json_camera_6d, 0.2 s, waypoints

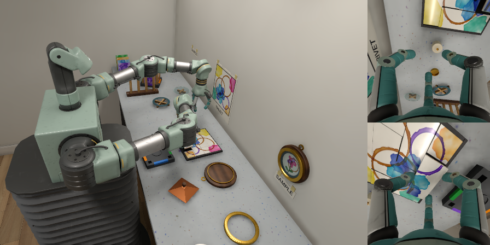R -3 98 1277, 0 80 60, -92 23 -31, 63, tips 0 -41 147, 33 20 146, -34 19 147. L 86 -92 1396, -6 81 58, -50 48 -72, 62, tips 0 39 147, 34 -20 147, -34 -20 147. Base. Camera 876, 6 -81 -59
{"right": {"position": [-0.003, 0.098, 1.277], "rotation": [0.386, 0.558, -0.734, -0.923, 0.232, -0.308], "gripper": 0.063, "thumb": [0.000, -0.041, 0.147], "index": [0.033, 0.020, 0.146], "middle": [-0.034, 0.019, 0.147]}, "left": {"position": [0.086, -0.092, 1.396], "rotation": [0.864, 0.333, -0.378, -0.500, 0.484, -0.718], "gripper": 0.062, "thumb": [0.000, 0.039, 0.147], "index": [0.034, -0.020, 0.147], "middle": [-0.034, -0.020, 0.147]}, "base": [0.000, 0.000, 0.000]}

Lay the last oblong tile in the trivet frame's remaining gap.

{"right": {"position": [-0.004, 0.100, 1.279], "rotation": [0.386, 0.559, -0.734, -0.923, 0.234, -0.307], "gripper": 0.048, "thumb": [0.000, -0.033, 0.145], "index": [0.032, 0.015, 0.145], "middle": [-0.032, 0.014, 0.146]}, "left": {"position": [0.086, -0.092, 1.396], "rotation": [0.864, 0.333, -0.377, -0.500, 0.484, -0.718], "gripper": 0.062, "thumb": [0.000, 0.038, 0.147], "index": [0.034, -0.020, 0.147], "middle": [-0.034, -0.020, 0.147]}, "base": [0.000, 0.000, 0.000]}
